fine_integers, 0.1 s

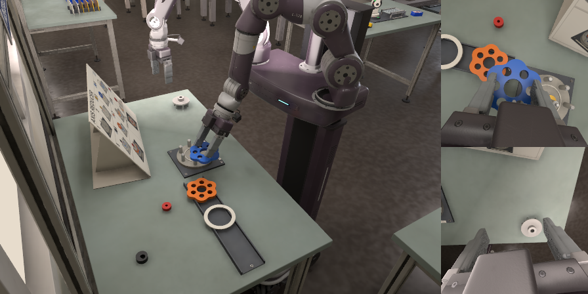R 322 -433 203, 0 0 -100, 0 -100 0, 94. L 406 -23 128, 55 -3 -84, -7 -100 -1, 59. Base. Camera 899 687 804, -49 -62 -61, -79 61 2
32247,-43317,20300,-31408,0,31,9400,40575,-2311,12807,30022,-1119,8948,5910,0,0,0

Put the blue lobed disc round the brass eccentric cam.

32257,-43322,20288,-31409,0,15,9400,39128,-7302,13096,29792,-1661,9076,6092,15,8,-5
